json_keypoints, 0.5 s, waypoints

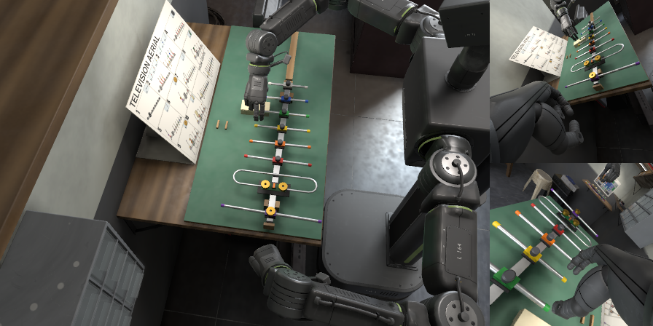R 516 -71 100, 0 0 -100, 0 100 0, 52, tips 13 7 104, 20 72 105, 5 72 105, -8 34 56, -18 33 50. L 423 433 189, 0 0 -100, -51 86 0, 3, tips 15 -28 91, 15 -51 92, 5 -37 62, -9 -34 56, -18 -33 50. Base. Camera 419 700 1122, 10 -49 -87, -99 -16 -2
{"right": {"points": [516.3, -72.0, 220.5, 516.5, -107.6, 100.3, 516.2, -35.1, 100.7], "thumb": [12.9, 6.6, 104.3], "index": [19.8, 71.6, 104.9], "middle": [5.2, 71.8, 105.4], "ring": [-8.1, 34.0, 55.7], "little": [-18.0, 32.6, 50.1]}, "left": {"points": [423.0, 433.0, 309.0, 416.8, 442.8, 189.0, 428.5, 422.7, 189.0], "thumb": [14.6, -28.1, 90.6], "index": [15.0, -51.4, 92.3], "middle": [4.8, -36.6, 62.3], "ring": [-8.7, -33.6, 55.6], "little": [-18.1, -32.8, 49.8]}, "base": [0.0, 0.0, 0.000]}

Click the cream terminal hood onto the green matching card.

{"right": {"points": [539.4, -126.3, 201.5, 540.3, -162.9, 81.6, 539.2, -90.3, 81.4], "thumb": [13.0, 6.6, 104.3], "index": [19.8, 71.8, 104.9], "middle": [5.2, 72.0, 105.4], "ring": [-8.1, 34.0, 55.8], "little": [-17.4, 32.7, 49.4]}, "left": {"points": [423.0, 433.2, 309.2, 416.8, 442.9, 189.2, 428.6, 422.8, 189.2], "thumb": [14.6, -28.6, 90.6], "index": [15.0, -51.1, 92.2], "middle": [4.7, -36.0, 62.0], "ring": [-8.7, -33.5, 55.5], "little": [-17.9, -32.8, 49.9]}}
